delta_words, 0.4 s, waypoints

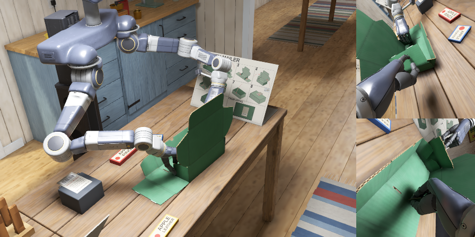R -63 932 1176, 21 96 -17, 62 0 78, 0, tips 16 41 123, 20 52 126, 5 53 124, -12 53 119, -27 53 109. L 103 845 1450, 5 99 10, 42 -11 90, 0, tips 38 -83 86, 25 -140 100, 5 -40 64, -10 -38 59, -21 -37 55. Base. Camera 959, -3 50 86, 100 6 0

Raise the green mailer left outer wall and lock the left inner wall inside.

R down 9 near 1 tipleft 1t504533482i499478489m500492496r500499500l500500500 L down 3 near 9 cw 3t500500500i510500500m500500500r500500499l501500500 B500500500
